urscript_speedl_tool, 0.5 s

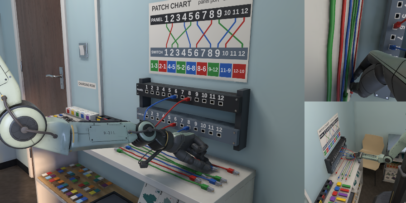R 186 394 833, 80 54 -25, 34 -7 94, 1, tips 18 41 148, 22 69 150, 8 53 77, -14 50 69. Base. Camera 411, 0 20 98, 100 0 0

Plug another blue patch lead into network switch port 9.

speedl(in_tool([-0.060, -0.059, -0.018, -0.04, 0.12, -0.11]), a=5)
rq_move(255)
set_thumb([-0.001, -0.014, 0.005])
set_index([-0.003, 0.014, 0.006])
set_middle([0.000, 0.000, 0.000])
set_ring([0.000, 0.001, 0.002])
set_base([0.000, 0.000, 0.000])
